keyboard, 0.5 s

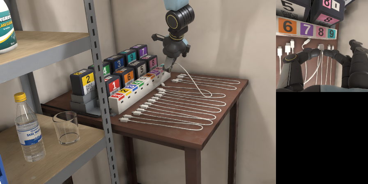R 114 395 1266, -10 83 54, 48 -44 76, 8, tips 0 -18 159, 30 95 177, 0 13 161, -30 95 176. Base. Camera 484, -3 37 93, 100 9 0

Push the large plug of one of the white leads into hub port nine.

> d21 f7 s2 i10 q8 j13 x8
